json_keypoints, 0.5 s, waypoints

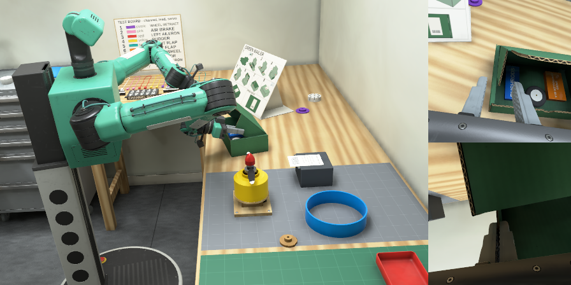R 598 -16 105, 95 -1 -31, 2 100 3, 2. L 549 201 162, 79 -2 -61, -4 -100 -1, 35. Base. Camera 250 -1497 809, 14 89 -44, 98 -19 -7
{"right": {"points": [484.0, -14.3, 142.6, 597.6, -27.3, 104.6, 598.2, -4.9, 105.2]}, "left": {"points": [453.8, 203.0, 235.8, 547.8, 172.9, 162.1, 549.8, 228.3, 162.8]}, "base": [0.0, 0.0, 0.000]}

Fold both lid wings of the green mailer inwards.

{"right": {"points": [484.2, -13.1, 142.0, 598.0, -25.4, 104.7, 598.6, -5.2, 105.2]}, "left": {"points": [468.5, 239.0, 273.3, 534.9, 185.0, 179.8, 562.2, 261.1, 190.8]}}
